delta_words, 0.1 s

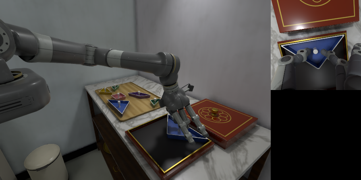R 180 377 509, 27 96 4, 32 -5 -95, 30, tips 0 -28 176, 30 118 163, 0 26 179, -30 118 163. Camera 1241, -2 38 92, 100 5 0

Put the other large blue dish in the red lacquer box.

R up 5 open 1t500500500i500506495m500501500r500506495
